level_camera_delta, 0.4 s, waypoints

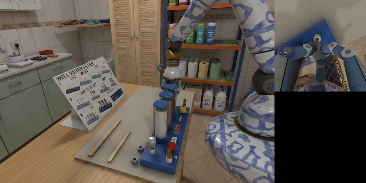R 161 378 798, 0 100 -1, 99 0 15, 12, tips 0 -17 146, 9 5 144, -13 7 145. Base. Camera 1308, -2 41 91, 100 4 0

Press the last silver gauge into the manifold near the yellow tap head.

R501510504491501501488t499519489i490494494m517480485 B500500500
